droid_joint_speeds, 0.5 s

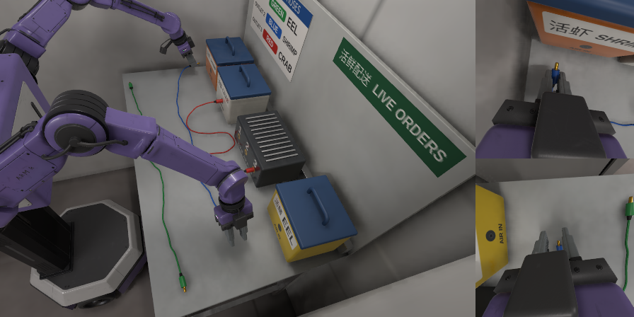R joints 131 -6 -11 83 -4 -52 104, 590 -367 68, 7 -42 -91, -99 -16 0, 30. L joints 128 41 11 68 -23 -43 3, 652 488 71, 42 1 -91, 2 -100 0, 14. Torso joints 650. Base. Camera 428 -590 797, 28 54 -80, 94 -31 12

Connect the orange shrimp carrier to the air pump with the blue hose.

[-0.02, -0.18, 0.05, 0.04, 0.10, -0.03, 0.19, 0.68, 0.00, 0.00, 0.00, 0.00, 0.00, 0.00, 0.00, 1.00, 0.000, 0.000, 0.000, 0.000]
